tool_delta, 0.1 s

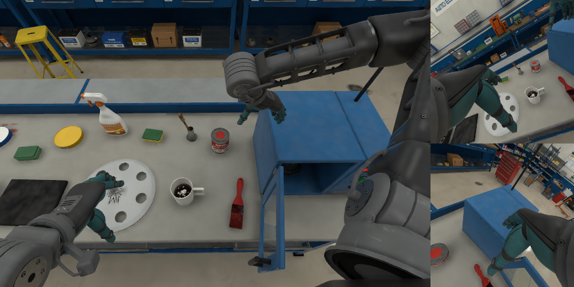R 132 489 420, -9 99 5, 95 7 30, 96, tips 15 -12 123, 21 106 124, 4 106 125, -13 107 122. L -221 458 133, 9 99 11, 10 10 -99, 96, tips 15 12 123, 21 -106 124, 4 -106 125, -13 -107 122. Base. Camera 1796, 0 83 55, 100 0 0

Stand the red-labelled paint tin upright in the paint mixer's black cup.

R500500500500500500500 L500500500500500500500 B471481570
